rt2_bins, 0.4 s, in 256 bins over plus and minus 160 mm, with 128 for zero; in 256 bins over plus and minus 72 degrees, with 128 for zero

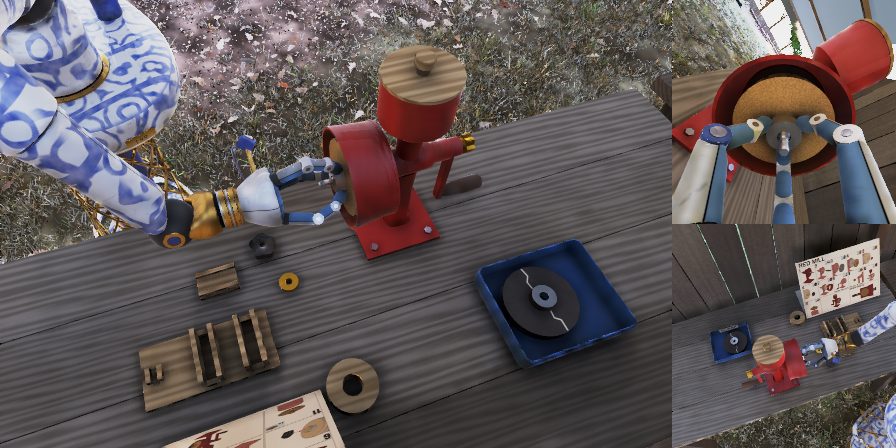R 583 203 170, 40 92 0, 80 -35 50, 32, tips 0 -24 146, 21 12 146, -21 11 146. Base. Camera 917 -89 734, -40 36 -84, 67 74 -1

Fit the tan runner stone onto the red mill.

0 127 124 128 129 129 128 187 128 119 131 137 134 131 117 133 132 128 128 128
